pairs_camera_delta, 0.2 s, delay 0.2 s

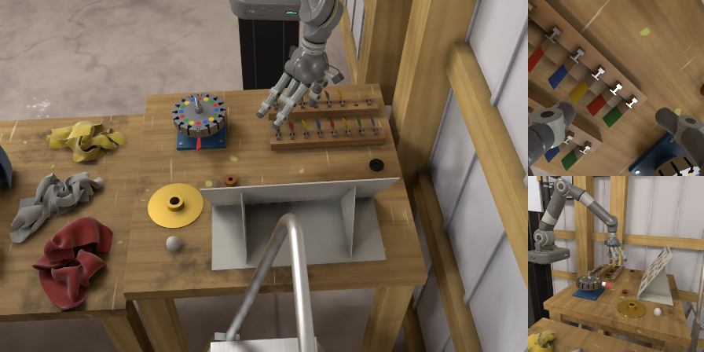R 96 -185 1551, -14 74 66, -70 40 -59, 83, tips 0 -55 176, 30 125 157, 0 52 178, -30 121 161. Base. Camera 1217, -3 -63 -77

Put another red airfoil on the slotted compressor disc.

position x=+80 y=+12 z=+42 rotation rx=-1.5 ry=-24.3 rz=-30.1 grip=+1 thumb thumb_x=+0 thumb_y=-1 thumb_z=+0 index index_x=+0 index_y=+0 index_z=+0 middle middle_x=+0 middle_y=+0 middle_z=+0 ring ring_x=+0 ring_y=+4 ring_z=-3
